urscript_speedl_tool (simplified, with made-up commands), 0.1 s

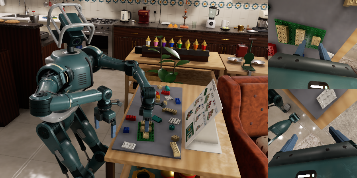R -123 697 1085, 1 100 0, 74 -1 -68, 110. L 95 738 1198, 0 100 0, -7 0 -100, 43. Base. Camera 811, 1 39 92, 100 -3 0

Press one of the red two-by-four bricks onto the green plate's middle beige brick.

right: speedl(in_tool([0.138, -0.041, -0.019, 0.00, 0.01, 0.44]), a=5)
right: rq_move(93)
left: speedl(in_tool([0.056, -0.234, -0.027, 0.03, 0.05, 0.07]), a=5)
left: rq_move(148)
set_base([0.000, 0.000, 0.00])
